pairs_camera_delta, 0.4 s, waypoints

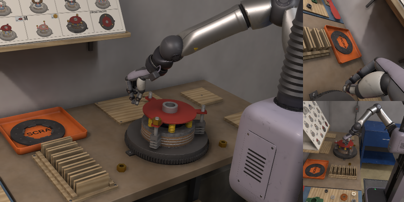R -48 -1 1189, -8 90 42, -85 -28 44, 0, tips 12 34 105, 14 44 106, 6 36 62, -8 34 56. Base. Camera 676, 8 -91 -41

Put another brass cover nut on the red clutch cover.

position x=-13 y=+36 z=-30 rotation rx=+0.3 ry=-3.6 rz=-1.5 grip=+21 thumb thumb_x=+0 thumb_y=-19 thumb_z=-1 index index_x=-1 index_y=+20 index_z=+0 middle middle_x=+0 middle_y=+0 middle_z=+0 ring ring_x=+0 ring_y=+0 ring_z=+0
